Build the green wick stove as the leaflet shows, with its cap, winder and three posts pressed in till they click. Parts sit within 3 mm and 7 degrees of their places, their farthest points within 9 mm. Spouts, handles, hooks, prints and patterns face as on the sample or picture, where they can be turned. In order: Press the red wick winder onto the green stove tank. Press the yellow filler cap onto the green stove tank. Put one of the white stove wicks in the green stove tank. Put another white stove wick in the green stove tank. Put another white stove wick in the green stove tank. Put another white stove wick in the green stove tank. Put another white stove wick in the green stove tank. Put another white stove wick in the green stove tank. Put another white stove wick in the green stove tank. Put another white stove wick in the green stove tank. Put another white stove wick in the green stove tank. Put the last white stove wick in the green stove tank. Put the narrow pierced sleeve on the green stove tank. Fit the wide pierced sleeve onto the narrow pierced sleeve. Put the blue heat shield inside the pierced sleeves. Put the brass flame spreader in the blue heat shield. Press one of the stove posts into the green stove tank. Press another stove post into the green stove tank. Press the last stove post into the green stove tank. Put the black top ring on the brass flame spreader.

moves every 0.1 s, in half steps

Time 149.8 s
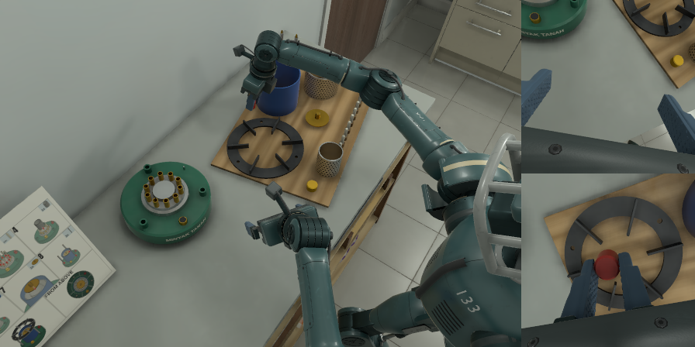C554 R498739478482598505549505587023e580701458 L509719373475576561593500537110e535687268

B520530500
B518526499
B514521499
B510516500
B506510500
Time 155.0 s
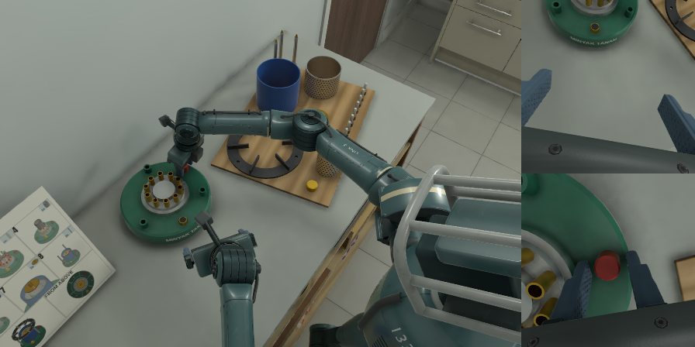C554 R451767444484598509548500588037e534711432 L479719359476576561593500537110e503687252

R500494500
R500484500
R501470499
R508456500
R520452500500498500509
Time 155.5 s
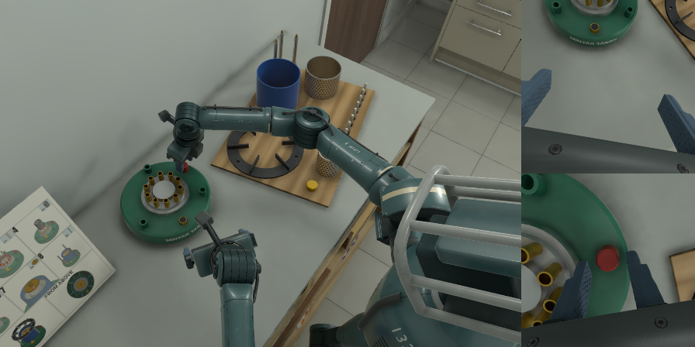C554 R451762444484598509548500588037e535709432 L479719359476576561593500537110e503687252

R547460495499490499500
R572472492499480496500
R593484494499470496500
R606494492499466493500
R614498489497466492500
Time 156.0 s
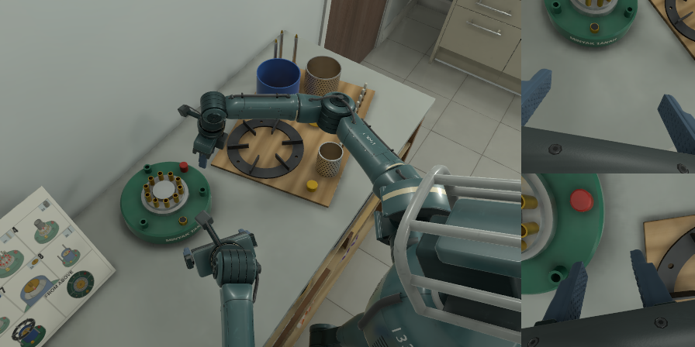C554 R470754442485599506531499595046e553708444 L479719359476576561593500537110e503687252

R616498488497466492500
R617498489497466492500
R617498489497466492500
R617498489497466492500
R617498489499468493500
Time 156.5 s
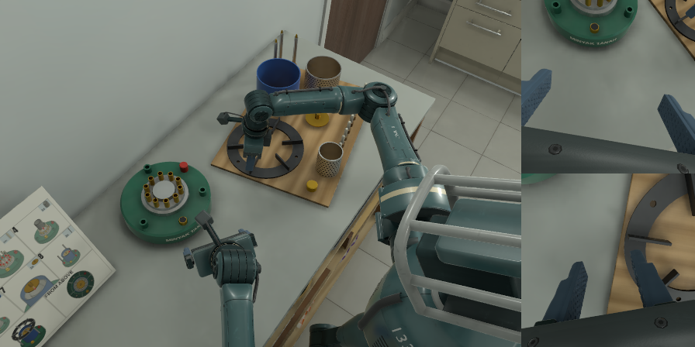C554 R497753440490599501504499600046e580706450 L479719359476576561593500537110e503687252

R616500491500468492500
R616498491500466492500e600494492
R616500491500464492500e599500485
R612502492501466493500
R600508492501470493500
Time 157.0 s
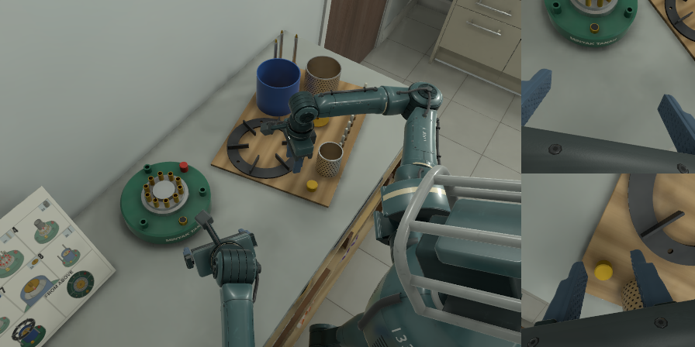C554 R530753438497600500471499596046e607704447 L479718359476576561593500537110e503687252

R585514494499474493500
R557520497499484496500
R533522498
R513516498
R504506499
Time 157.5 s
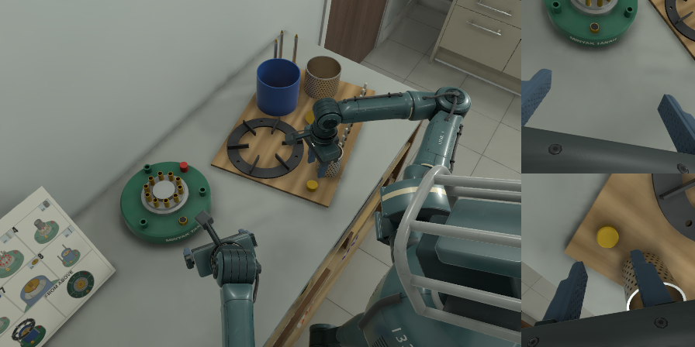C554 R544757437499600500460500591046e619702442 L479719359476576561593500537110e503688252

hold
hold
R500514500
R497530500
R496554499501500499500e489504506
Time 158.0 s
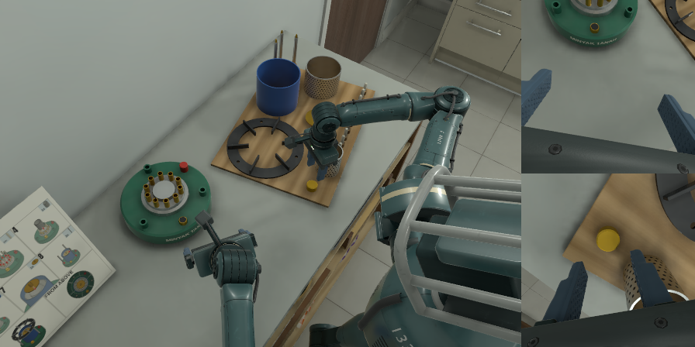C554 R544762437500600500460500592046e619702442 L479719359476576561593500537110e503687252

R496572499
R499578499
R499570499
R499550499
R500530500500500500460
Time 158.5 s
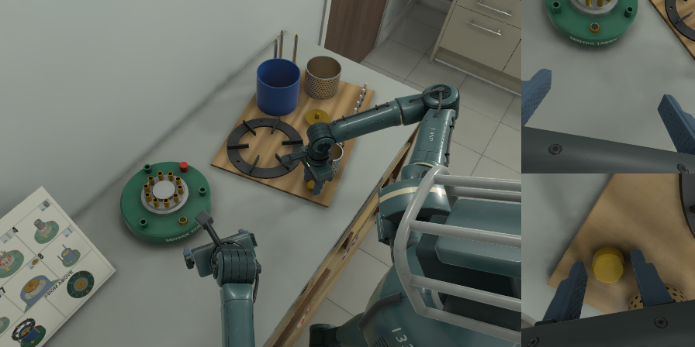C554 R543779436501600500459500591045e614701444 L479719359476576561593500537110e503687252

R500516500500500500460
R500506500500500500460
hold
R500496500
R496484499
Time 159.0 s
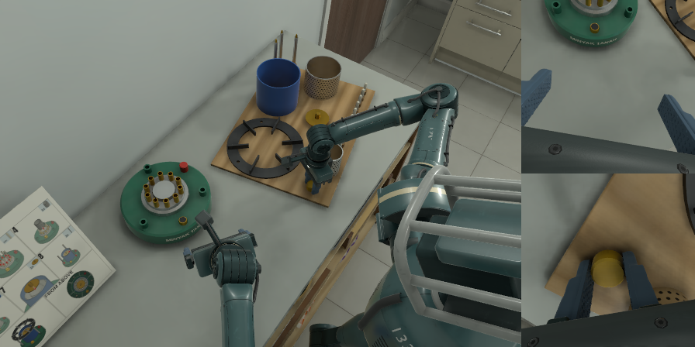C554 R543780436501600500459500591031e614701445 L479719359476576561593500537110e503687252

R487472496
R460464483500498500500
R429462472500494500500
R406466464500492500500
R398474461500490500500
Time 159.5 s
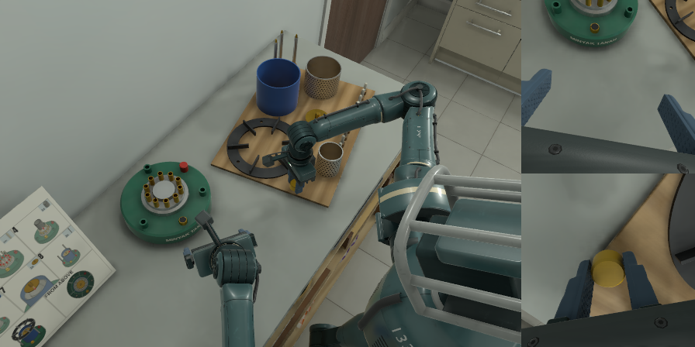C554 R527770430500600500456500590031e602703448 L479719359476576561593500537110e503687252

R395480458500490500500
R394482457500490500500
R394482457500492500500
R394480457501492501500e385506488
R392480458500490503500e388500480
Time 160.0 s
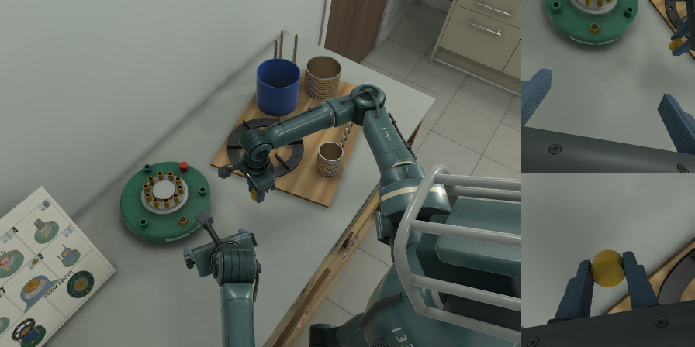C554 R499765419501600501448500586031e571707449 L479719359476576561593500537110e503687252

R394482460500490503500e389496470
R394482460500492500500
R395482458500492500500
R394482457501490501500
R395484458500490503500
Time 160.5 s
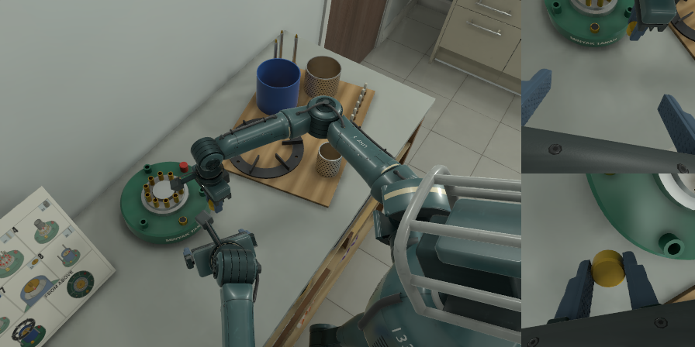C554 R471761407501600501441500581031e543707438 L479719359475576561593500537110e503687252

R396490460500490503500
R405498465500492503500
R432510475501494501500e444498445
R463520486
R484516496
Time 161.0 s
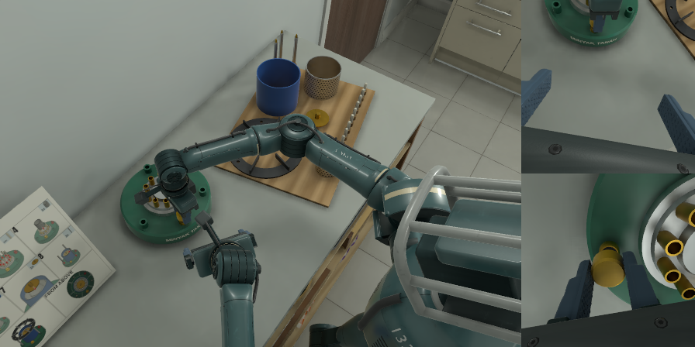C554 R454761400501600501437500578031e525707423 L479719358476576561593500537110e503688252

hold
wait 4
R501500501
hold
hold
hold
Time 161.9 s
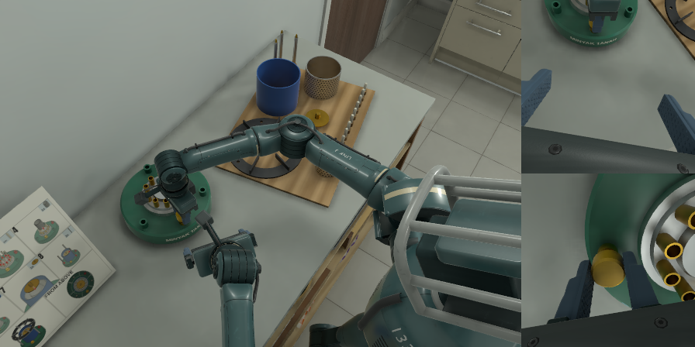C554 R453762401500600501437499578031e525707423 L479719359476576561593500537110e503688252

R500512500
R499522499
R499524499499500501500
R499522499
R500524500
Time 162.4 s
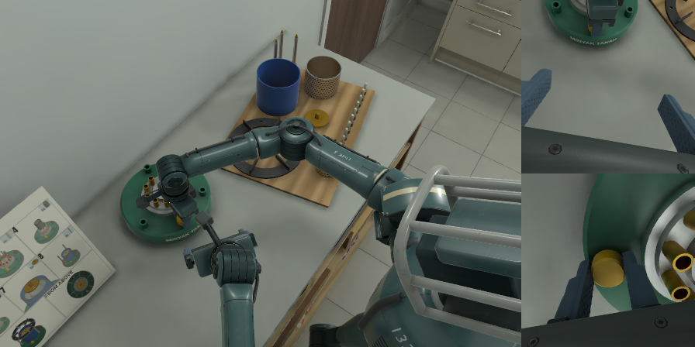C554 R453767400499600500437499578031e525709423 L479719359476576561593500537110e503688252

R500528500
R500526500
R501532501
R501534501
hold
hold
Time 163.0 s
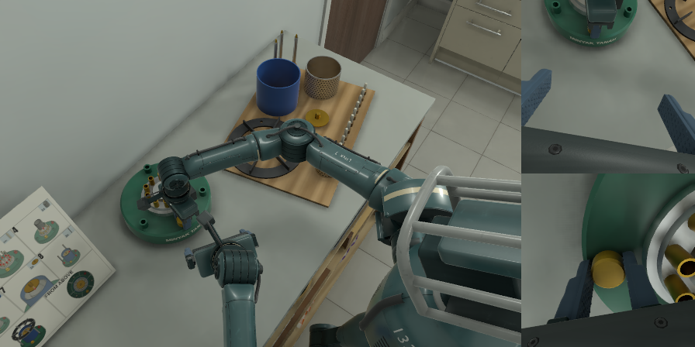C554 R453769400498600500437499578031e525711423 L480718358475576561593501537110e503688252

R501524501
R501516501
R501508501
R501502501500500497512
R501498501
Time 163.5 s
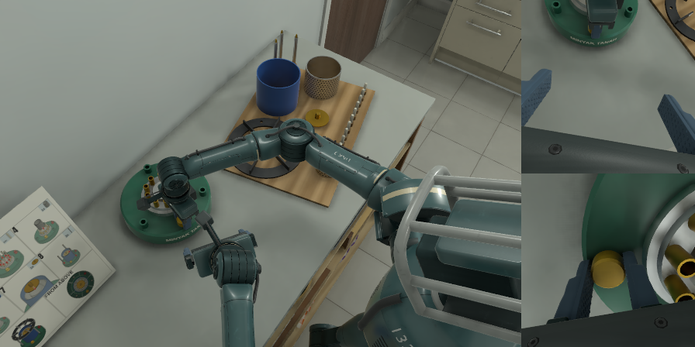C554 R453769400499600500437500578036e525711423 L479719358476576561593500537110e503688252

hold
R500496500
R501494499
R500482500
R501470501
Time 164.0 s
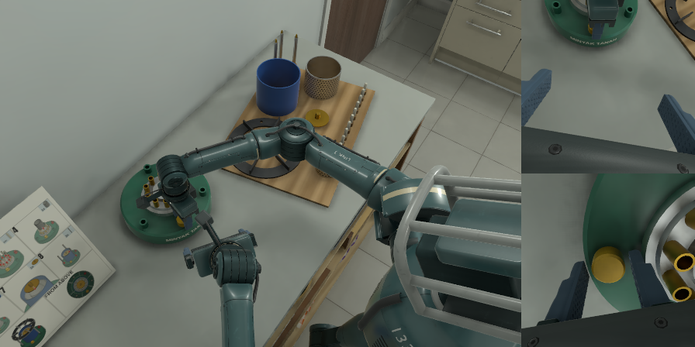C554 R453766400500600500437500578043e525710423 L479719359476576561593500537110e503687252

R510458507
R526454514500500500478e520474525
R551462531497500503500
R577474547496500504500
R592486557494500506500
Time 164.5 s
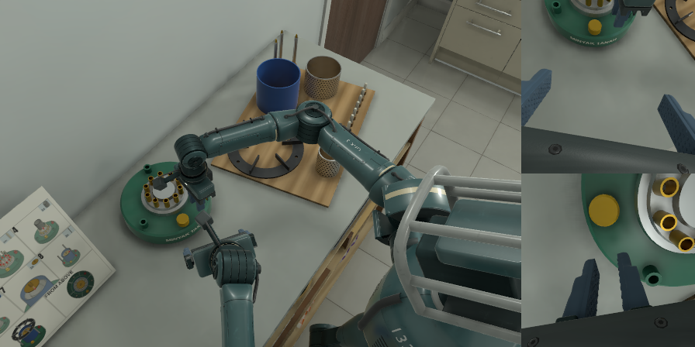C554 R463757407498600499437500578021e535706433 L479719359476576561593500537110e503688252

R595492557493500507500
R597496556494500506500
R598496557494500506500
R597498559494500506500
R597496559494500506500
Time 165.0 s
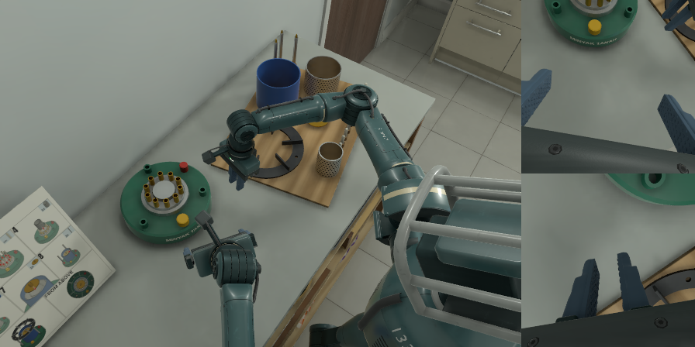C554 R488756422491599494437499578021e565706448 L479719359476576561593500537110e503688252

R595496557494500506500
R595496557494500506500
R595496557494500506500
R595496557494500506500
R595496557494500506500e610500482
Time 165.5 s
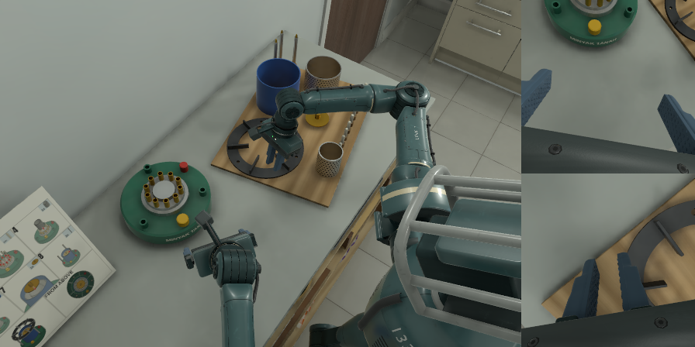C554 R516754439485598488437499578021e597704449 L479719359476576561593500537110e503688252

R595496557494500506500e606506475
R595494557494500506500e599508468
R595494560494500506500
R594496559494500506500
R594496559494500506500
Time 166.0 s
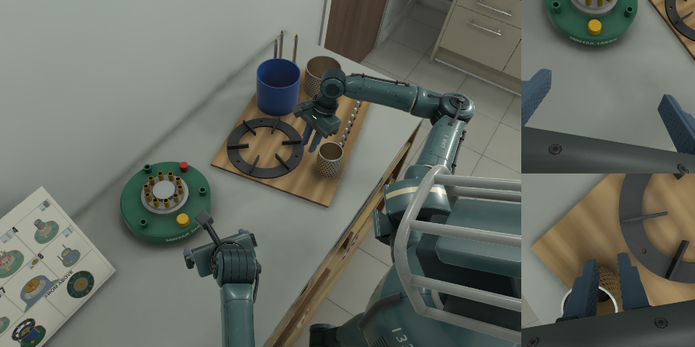C554 R541753454479596483437500578021e622705441 L479719359476576561593500537110e503687252

R595496557494500506500
R595498557496500507500e556512460
R590504554496500507500e541516467
R580512550494500506500e532514473
R557520536497500503500e520506483
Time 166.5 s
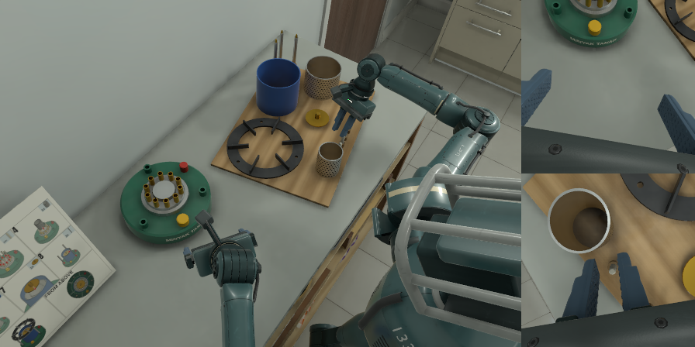C554 R564754468473594478437500578021e635708431 L479719359476576561593500537110e502687252

R533524521e508508491
R511512508
hold
R500502500
hold
hold
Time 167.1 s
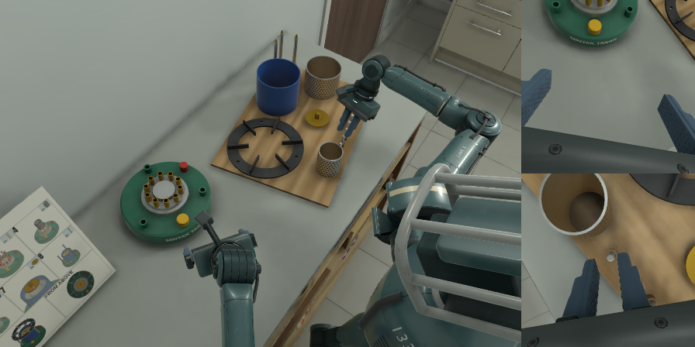C554 R567757470473594478437500578021e637709430 L479719359476576561593500537110e502687252

hold
hold
R499500499
hold
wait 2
R499514499
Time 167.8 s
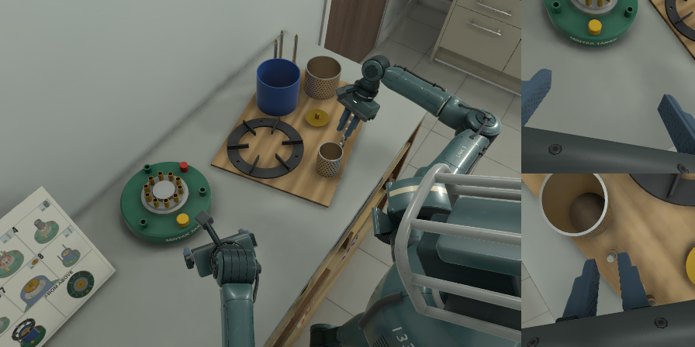C554 R567757469473594479437500578021e637709430 L479719359476576561593500537110e502687252

R499534499
R499556499
R497566497
R499556499
R500536500501500501479
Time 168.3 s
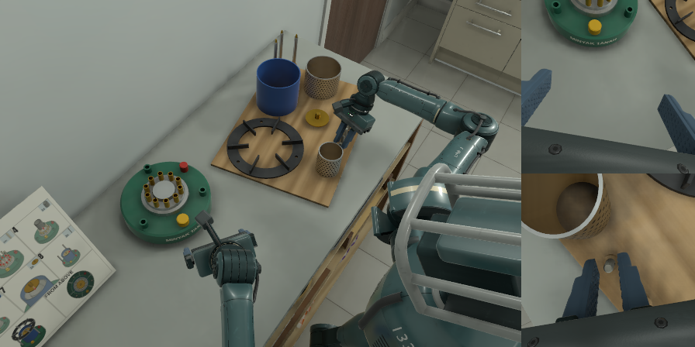C554 R566771469473594478437500578020e636712430 L479719359476576561593500537110e502687252

R500518500
hold
hold
R500498500
R500484500
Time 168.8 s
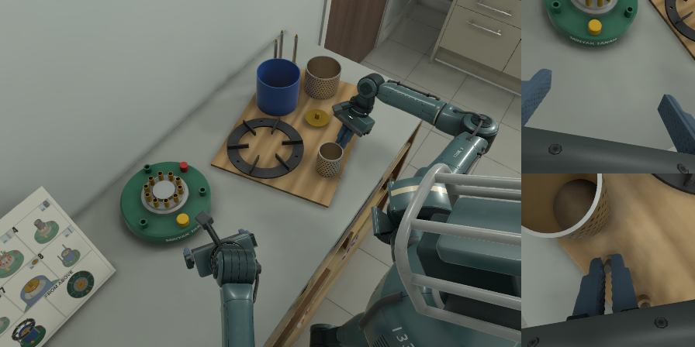C554 R566771469473594479437499578008e636712430 L479719359476576561593500537110e502687252

R500468500
R496444499e497494503
R484426499
R459418499500504500500
R434422496499510499500
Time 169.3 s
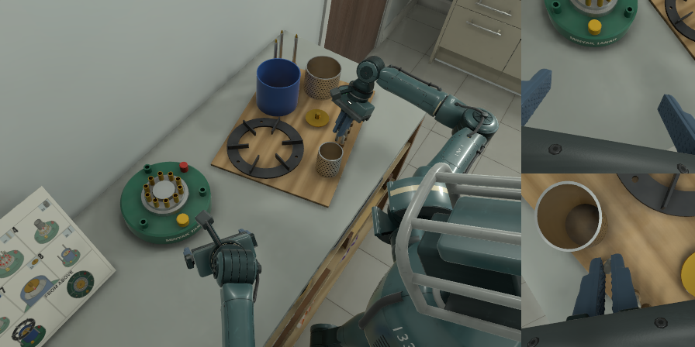C554 R561754469472594480439499579008e635709432 L479719359476576561593500537110e502687252

R408442496499514499500
R392464495500518500500
R387480492500518500500
R387488487500516500500e427498540
R387492481501516501500
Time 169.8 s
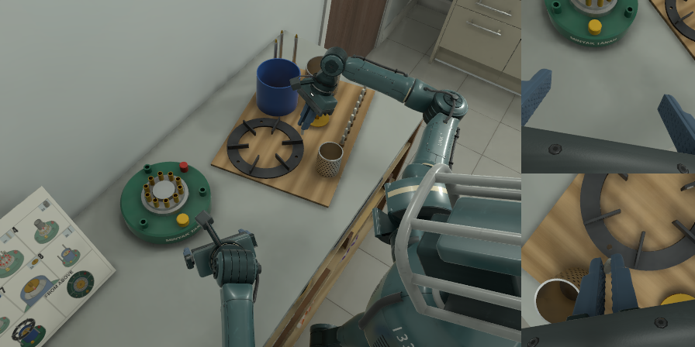C554 R532747466471594483451500587008e618705443 L479719359476576561593500537110e502687252

R387492475501514501500
R388490471500516500500
R391490468499518501500
R391490465499520501500
R391490463500522500500
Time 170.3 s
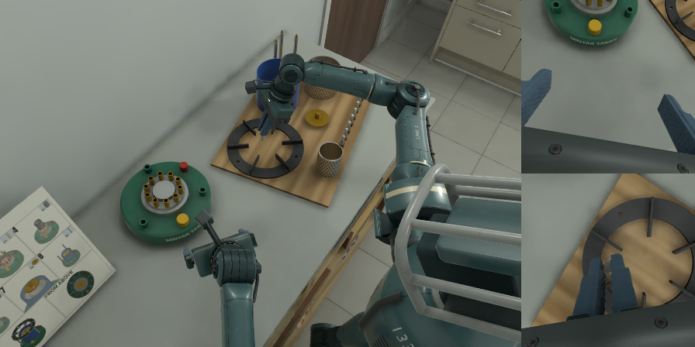C554 R503744458468594488466500594008e596704449 L479719359475576561593500537110e502687252

R391490460500522500500
R392490461501522501500
R394490460501520501500
R395490458500518500500e401492487
R394490457500518500500e399488480 Le500496500
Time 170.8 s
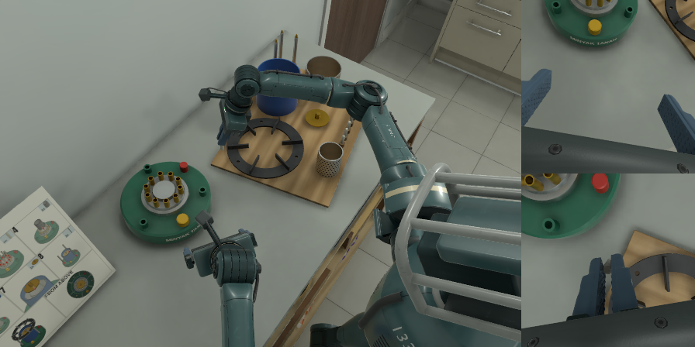C554 R478742448467594494482500598008e570703449 L479719359476576561593500537110e502687252

R394490457501518501500e397488471
R395490456501518501500e401492464
R395488456499518501500e399488454
R394490457500518500500
R394492457501518501500
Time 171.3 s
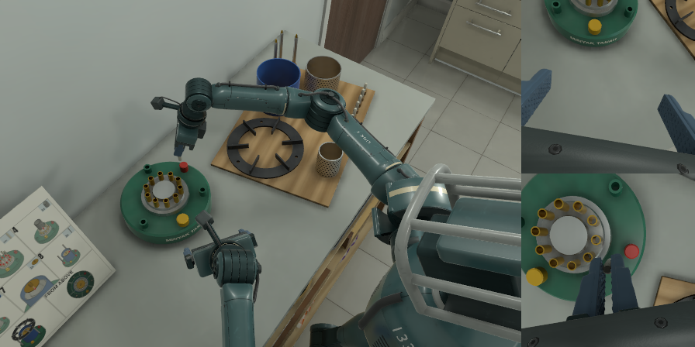C554 R447739435466594500500500600008e543700438 L479719359476576561593500537110e503687252

R398498458501520501500
R408506463500518503500
R433516474501512501500
R463522486
R486516497
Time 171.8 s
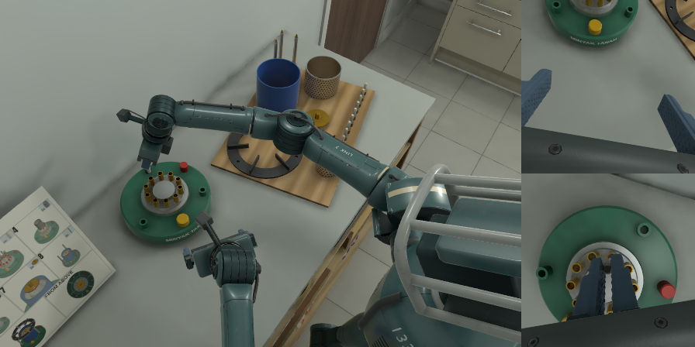C554 R430742428466594504511499599008e523700420 L479719359476576561593500537110e503687252

hold
hold
hold
R501516501
R501532501
R500538500
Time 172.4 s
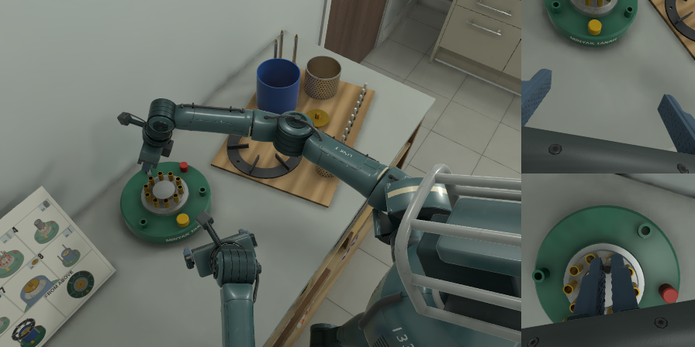C554 R430746428466594504511499599008e523702420 L479719359476576561593500537110e503687252

R500532500
R500532500
R500532500
R500534500
R500532500499500499500
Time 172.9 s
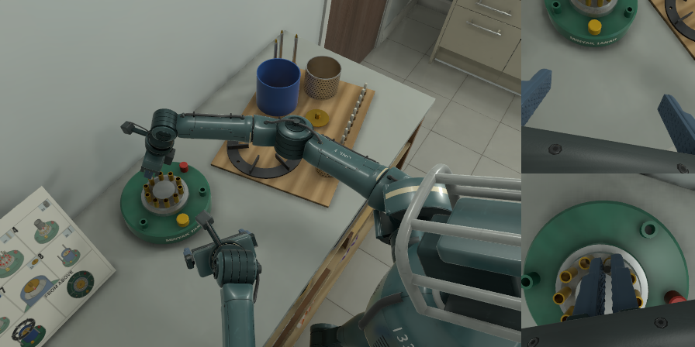C554 R430753428465594504511499599008e523706420 L479719359476576561593500537110e503687252

R500522500
hold
hold
R500504500500500500510
hold
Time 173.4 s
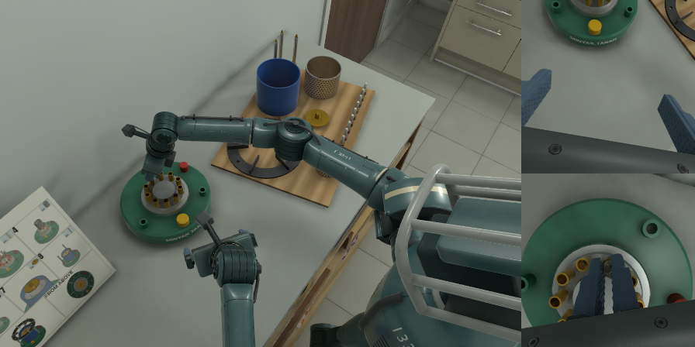C554 R430756428466594504511500599014e523707420 L479719359476576561593500537110e503687252

R499498501
R500492500
R499480499e500484500
R503468500
R513456504
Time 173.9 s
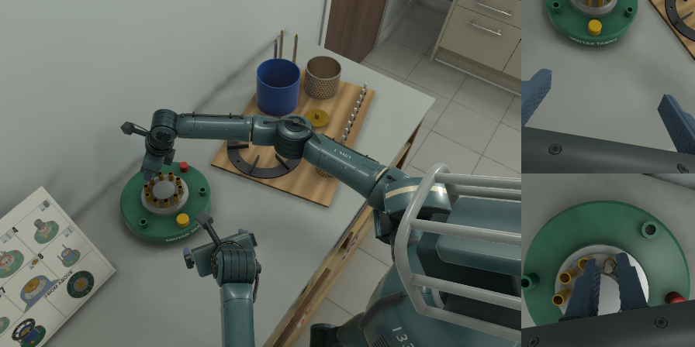C554 R430752428466594504511500599018e523704421 L479719359476576561593500537110e503687252

R526454508500502500503
R548466519500512500500
R570482526499524499500
R592496535499534499500
R604502537499538499500e592500569
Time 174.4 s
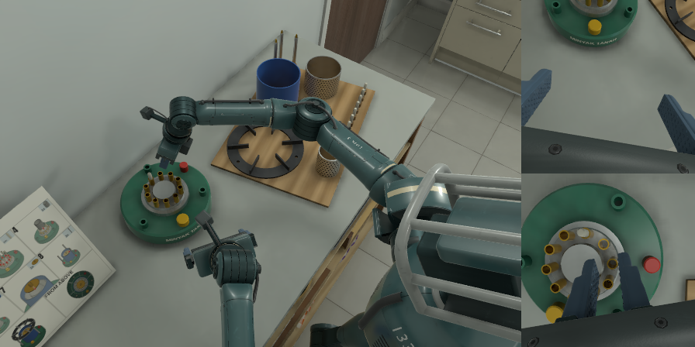C554 R444745433466594509526500597021e537702434 L479719359476576561593500537110e503687252

R611506539500538500500e597498561
R613508539500536497500e598500552
R615508540500536497500
R613506542499536499500
R615508540499538499500
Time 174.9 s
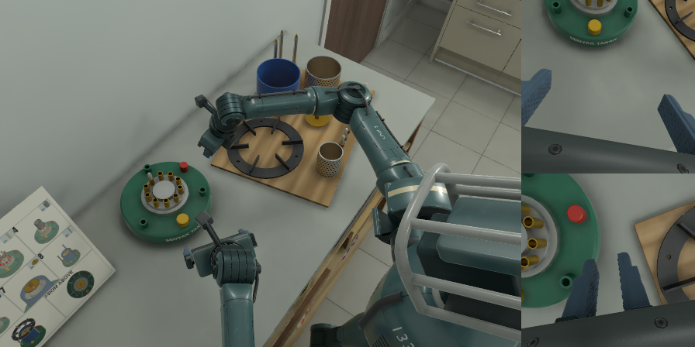C554 R473746444471594520556500583021e563703447 L479719359476576561593500537110e502687251

R615508540499538499500
R615506540499536499500
R615506540500536497500
R613506542501536499500
R612508540500538500500e598506495
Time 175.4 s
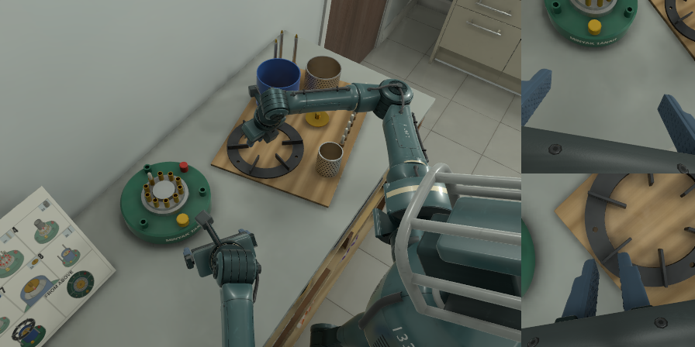C554 R503748455479594528580500559021e589704450 L479719359476576561593500537110e502687251

R613508539499538499500e598508489
R616506539499536499500e595510481
R613506539499536499500e593508474 Le499502501
R613506539499536499500e590508468
R613506539500536500500e585508463
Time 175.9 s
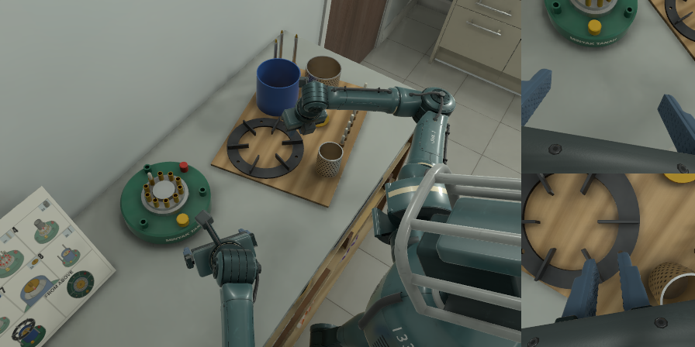C554 R533750465489594532595501530021e614706445 L479718359476576561593500537110e502687252

R615508537501538499500
R612508537501538499500
R606508535499538499500
R595514532499534499500e552504461
R578518526500528500500e542512466
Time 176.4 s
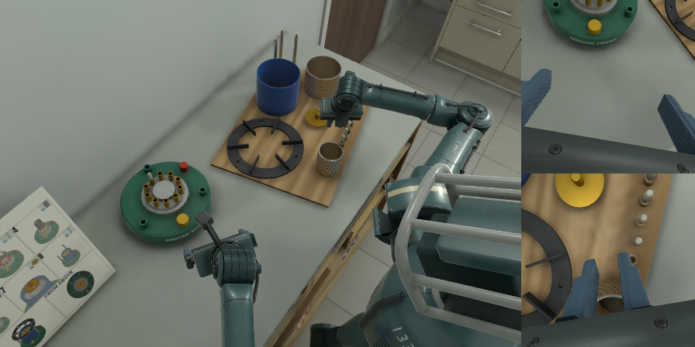C554 R562752474501594534600500496021e633707433 L479719359476576561593500537110e502687252

R552524518500516500500
R531524511
R514518506
hold
hold
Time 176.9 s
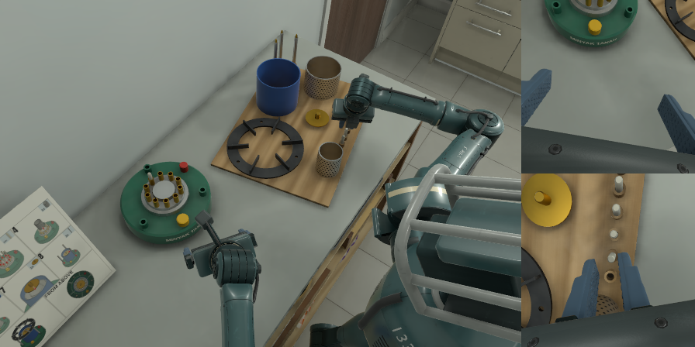C554 R570757477503594534599500490021e638708429 L479719359476576561593500537110e502687252

hold
R500514500
R500534500501500499500
R501556501
R499566501503500500500
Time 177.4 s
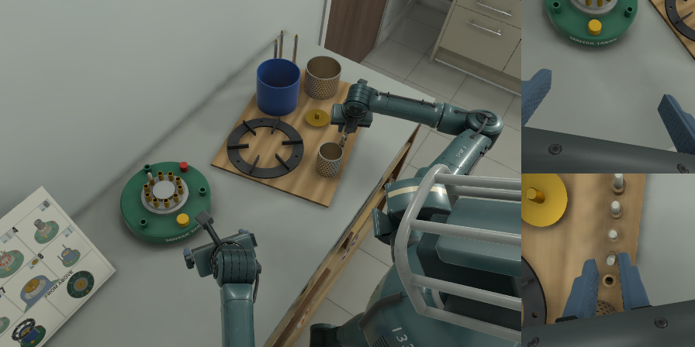C554 R570763477504594534599500490021e637708430 L479719359476576561593500537110e502687252

R499554501
R500534500500500500479e500510500
R500518500
hold
hold
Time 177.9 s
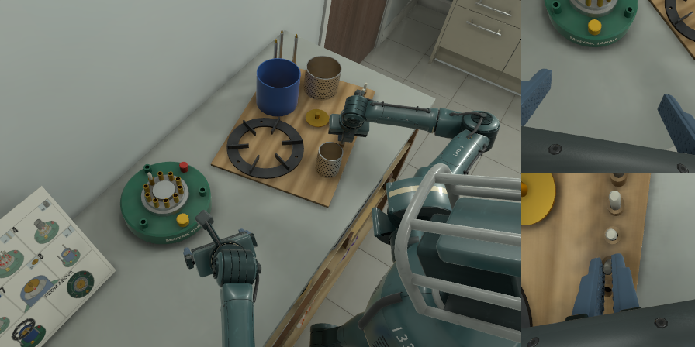C554 R570772477504594535599500489009e637710430 L479719359476576561593500537110e502687252

R500496500
R500484500
R499468499
R484458493
R465452485500498500500
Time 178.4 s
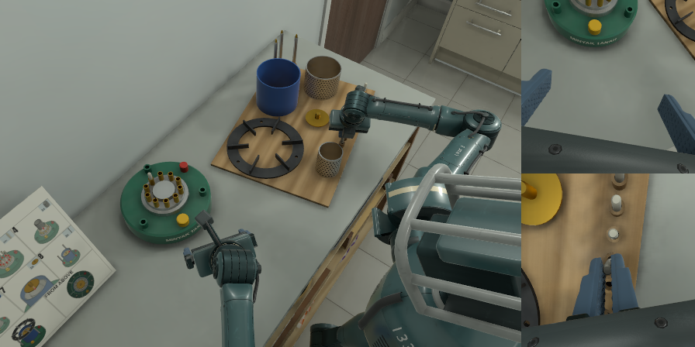C554 R569766477504594535599500489008e637709430 L479719359476576561593500537110e502687252

R435458475500486500500e465496530
R411466468500472500500e451500539
R396476463500468500500e440500544
R391480460500468500500e425494547
R389480458500470500500e415494546
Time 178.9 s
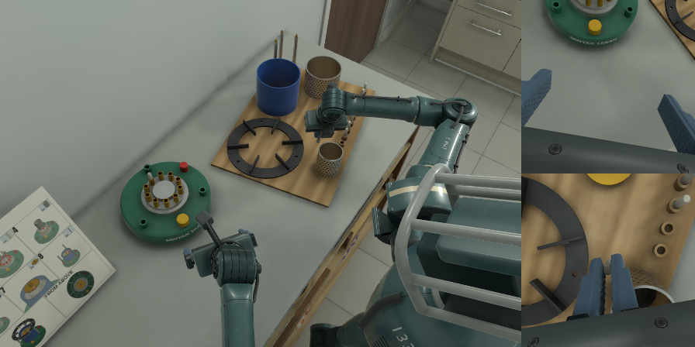C554 R546758468497594535599500511008e623708440 L479719359476576561593500537110e502687252

R389480458500470500500e411492542
R389482458499470501500e410494535
R391482457499470501500
R391482457500472500500
R389482458500472500500
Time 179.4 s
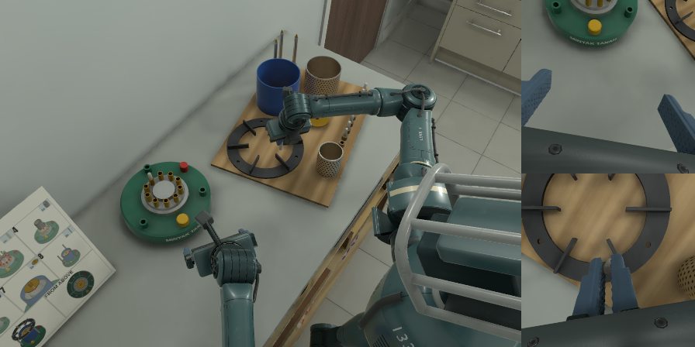C554 R517753457488594532593500537008e598706449 L479719359476576561593500537110e502687252

R389482458500470500500
R389480458500470503500
R391480457500470503500
R391482457499472501500
R391482457500472500500e401486481
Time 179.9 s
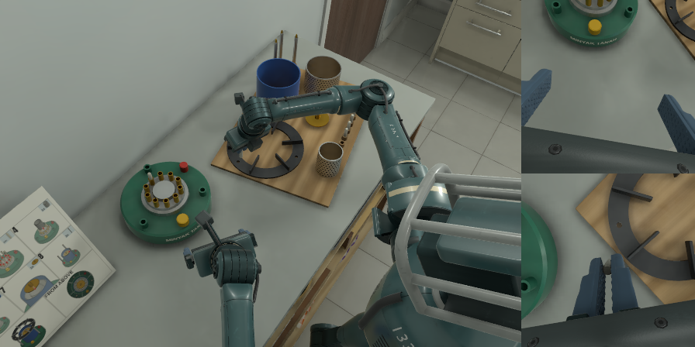C554 R488748446480594527580500560008e572703449 L479719359475576561593500537110e502687252

R391482457500470500500e404480475
R391478457501470501500
R389480458500470503500
R389482456499472501500
R391482457500472500500
